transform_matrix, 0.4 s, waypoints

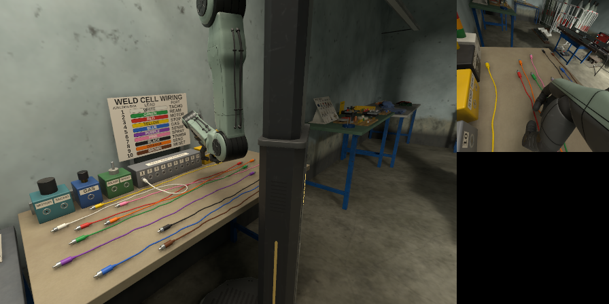R 295 -303 66, 31 -18 -94, -89 -41 -21, 12, tips 22 34 129, 24 79 131, 8 52 90, -13 48 80. Base. Camera -198 664 458, 36 -88 -30, -93 -37 -3
matrix: 0.346 -0.887 0.306 0.295 -0.895 -0.410 -0.178 -0.303 0.283 -0.212 -0.935 0.066; gripper: 0.012; thumb: 0.022 0.034 0.129; index: 0.024 0.079 0.131; middle: 0.008 0.052 0.090; ring: -0.013 0.048 0.080
base: 0.000 0.000 0.000

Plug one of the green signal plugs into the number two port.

matrix: 0.003 -0.999 0.034 0.173 -0.986 -0.008 -0.168 -0.368 0.168 -0.033 -0.985 0.058; thumb: 0.022 0.034 0.128; index: 0.024 0.079 0.130; middle: 0.008 0.052 0.089
